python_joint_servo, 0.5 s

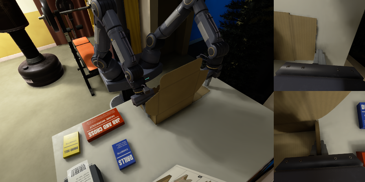R joints -47 38 -41 114 -3 8 11, 520 -113 26, 53 4 -85, 8 -100 0, 9. L joints 12 32 8 91 -30 59 15, 496 296 22, -1 3 -100, -8 100 3, 0. Torso joints 361. Base. Camera 905 -318 611, -67 26 -69, 44 89 -9
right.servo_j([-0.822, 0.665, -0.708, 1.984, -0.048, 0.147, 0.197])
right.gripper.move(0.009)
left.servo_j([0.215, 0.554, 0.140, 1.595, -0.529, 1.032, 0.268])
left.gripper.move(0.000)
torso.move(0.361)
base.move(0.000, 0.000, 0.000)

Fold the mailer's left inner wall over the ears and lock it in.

right.servo_j([-0.829, 0.680, -0.716, 2.006, -0.046, 0.086, 0.204])
right.gripper.move(0.007)
left.servo_j([0.197, 0.589, 0.135, 1.582, -0.537, 1.017, 0.292])
